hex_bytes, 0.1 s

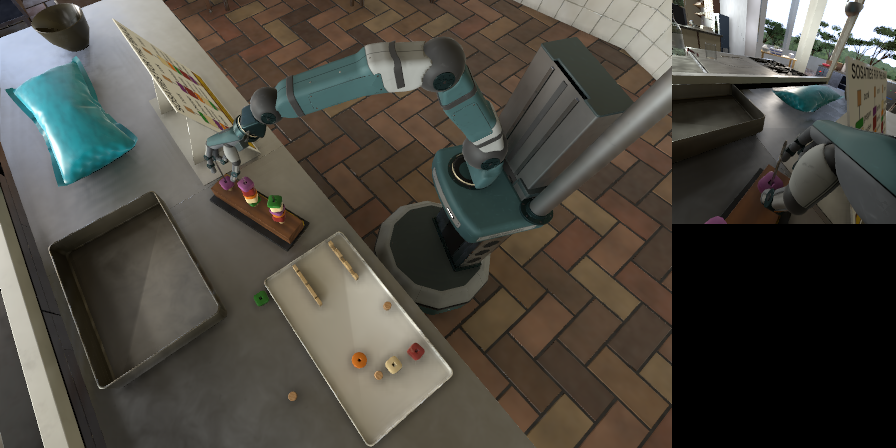R -298 699 492, -19 90 -40, -90 0 43, 29, tips 15 16 124, 15 77 125, 6 43 74. Camera 810, -1 90 44, 100 1 0

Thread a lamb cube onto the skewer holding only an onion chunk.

876801707800800800B2C800800800800800800800800800
